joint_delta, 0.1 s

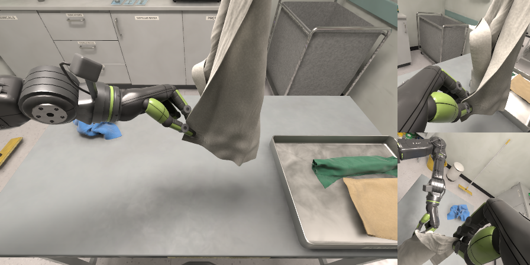R joints 131 16 -62 51 124 -107 -18, 390 -53 1380, 1 1 -100, 13 99 1, 0, tips 17 32 123, 23 46 124, 5 42 123, -10 43 56, -22 42 51. L joints 105 59 -98 133 91 -26 66, 356 16 1063, -27 -70 -66, -89 44 -11, 0, tips 15 -42 125, 23 -51 126, 5 -49 126, -10 -43 56, -22 -42 51. Torso joints 371. Base. Head 0 48. Camera 101 1 1338, 67 0 -75, 0 -100 0

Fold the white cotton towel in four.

R497534494563486529569500t501525490i496488495m499491495r500500500l501499500 L528529506521474462538500t504470485i497514494m499516490r500500500l500500500 B500500500
